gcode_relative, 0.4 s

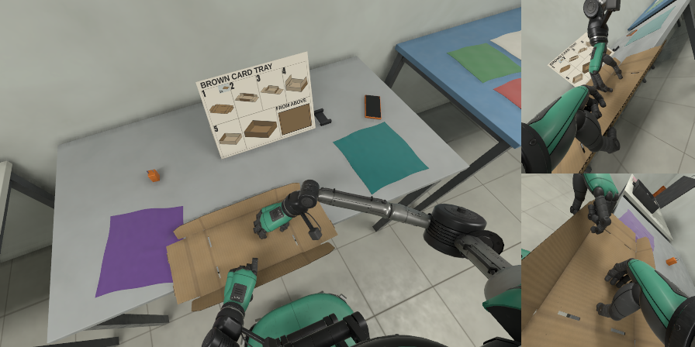R 427 16 817, 0 0 -100, 7 100 0, 47, tips 14 16 125, 21 78 125, 4 78 125, -12 78 122, -28 80 109. L 318 126 833, 29 -20 -94, -78 52 -35, 28, tips 16 -17 107, 16 -76 108, 6 -44 75, -10 -40 66, -21 -39 60. Base. Camera 201 111 1601, 49 -15 -86, -34 -94 -4

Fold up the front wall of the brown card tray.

T1 G91 G1 X0.0 Y0.0 Z0.0 A0.0 B0.0 C0.0 S31.8
T1 M100 (thumb) 1.1 -0.2 -0.9
T2 G91 G1 X13.6 Y0.2 Z6.4 A1.8 B2.3 C-0.2 S23.4
T2 M100 (thumb) -0.5 -0.9 -1.1
